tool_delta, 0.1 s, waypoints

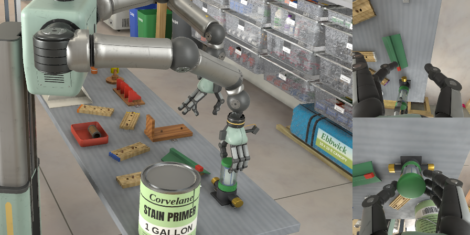R 245 896 1646, -1 100 -1, 50 0 -87, 56, tips 0 -37 145, 23 33 146, 0 36 147, -23 33 146. L 169 828 1926, -6 100 -1, 93 6 38, 59, tips 0 39 145, 23 -100 132, 0 -37 146, -23 -102 129. Base. Camera 1901, 3 41 91, 100 -6 0

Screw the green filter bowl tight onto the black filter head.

R500501500500500500482t500533489i500485497m500481496r500485497 L500500500501499499501t500500500i500497497m500500500r500500500 B500500500
